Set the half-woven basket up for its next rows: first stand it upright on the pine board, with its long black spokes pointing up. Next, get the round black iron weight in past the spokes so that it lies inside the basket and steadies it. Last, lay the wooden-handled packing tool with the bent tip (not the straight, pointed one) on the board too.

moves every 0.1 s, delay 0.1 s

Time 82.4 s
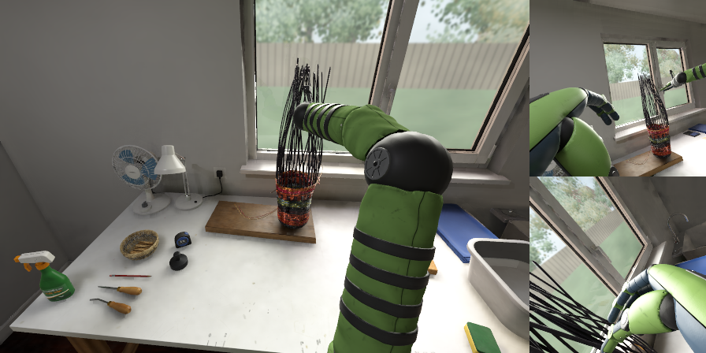C528 R549562467482538591598499520024t515522647i523561644m506561644e555538317 L363573334564568536477561424118t515527641i523390644m506390644e377557223 E460529

R496501447494484498500
R496501448493484498500
R496501453494486499500
R496500461495489499500
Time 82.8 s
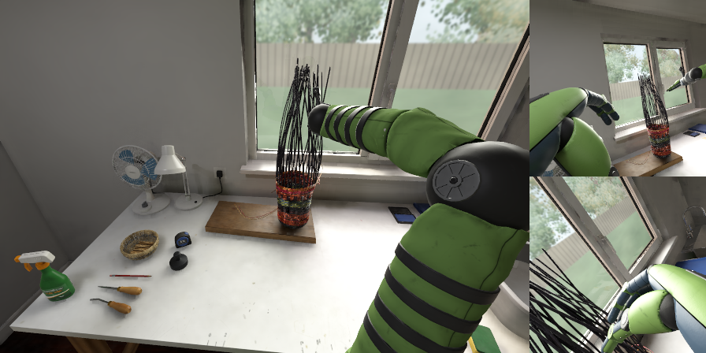C528 R547563450467544584593499537024t515522647i523561644m506561644e566536301 L362572335564568536477561424118t515527641i523390644m506390644e377558224 E460529

R497500473497492499500
R499500485
R500500494499498500500
hold
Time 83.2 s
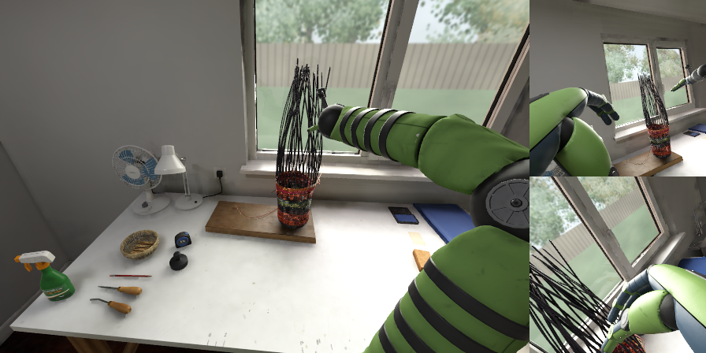C528 R545563443462547580590499543024t515522647i523561644m506561644e570537295 L362573335564568536477561424118t515527641i523390644m506390644e377558224 E460529

hold
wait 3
R502499499
hold
hold
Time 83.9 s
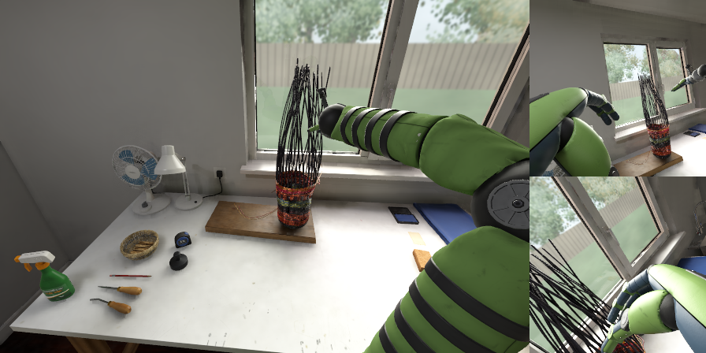C528 R546563443462547580590500543024t515522647i523561644m506561644e570537295 L362573335564568536477561424118t515527641i523390644m506390644e377558224 E460529

hold
Rt500499500
Rt500494501i501507501m500503501
Rt500479501i502523503m500515503
Rt500468499i501537502m500528503
